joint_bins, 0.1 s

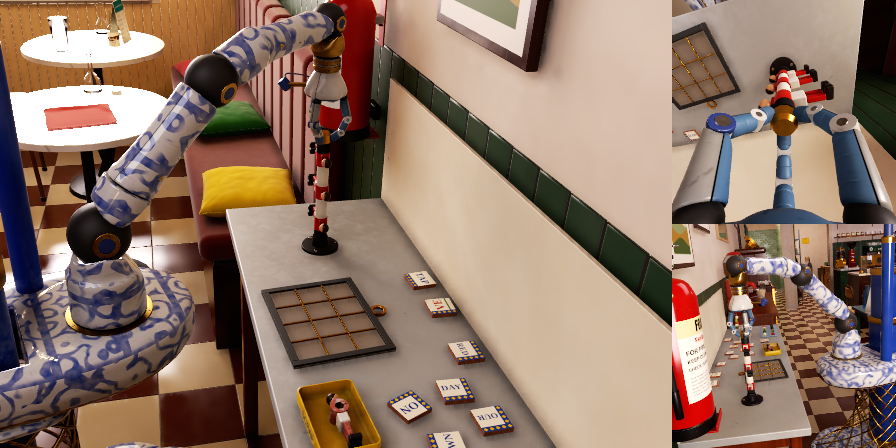R joints 0 37 29 51 -17 95 -10, 588 130 286, 0 1 -100, 84 54 1, 24, tips 0 -20 145, 18 10 145, -17 10 145. Torso joints 422. Base. Camera -140 -1165 841, 45 76 -46, 87 -49 4

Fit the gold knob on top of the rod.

125 127 120 128 133 128 165 16 128 128 128 128 128 128 128 128 128 128 128 128 128
